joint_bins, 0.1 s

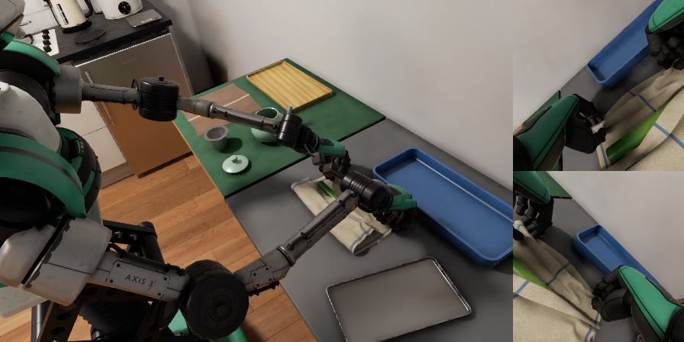R joints 40 22 -26 64 30 -55 2, 640 -229 14, 1 0 -100, 98 18 1, 0, tips 16 43 122, 21 56 124, 4 55 124, -13 52 122, -28 55 110. L joints 66 1 -82 46 33 -51 57, 632 -39 13, 2 -1 -100, -100 7 -2, 10, tips 16 -39 121, 21 -63 124, 4 -65 124, -13 -64 122, -28 -66 109. Torso joints 305. Base. Camera 234 -616 692, 23 71 -66, 88 -44 -17

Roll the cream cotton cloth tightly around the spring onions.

128 128 128 128 128 128 128 0 128 128 128 128 128 128 128 128 128 128 128 128 128 128 128 128 128 128 128 128 128 128 12 128 128 128 128 128 128 128 128 128 128 128 128 128 129 128 128 128 128 128
